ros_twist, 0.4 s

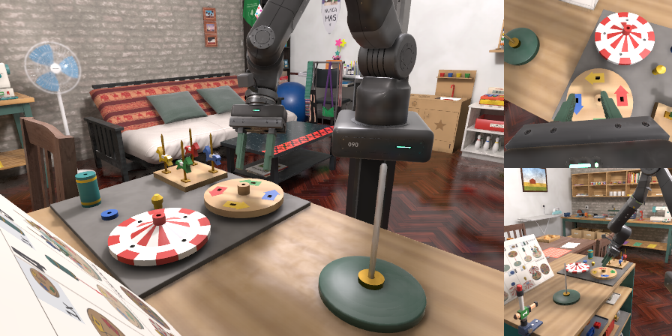R 489 -263 102, 50 1 -87, -1 -100 -2, 47. Base. Camera 1096 -72 325, -89 -29 -34, -30 95 -3

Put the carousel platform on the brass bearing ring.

twist: {linear: {x: -0.028, y: -0.042, z: -0.024}, angular: {x: -0.01, y: 0.04, z: -0.10}}
gripper: {position: 0.047}
cmd_vel: {linear: {x: 0.000, y: 0.000}, angular: {z: 0.000}}
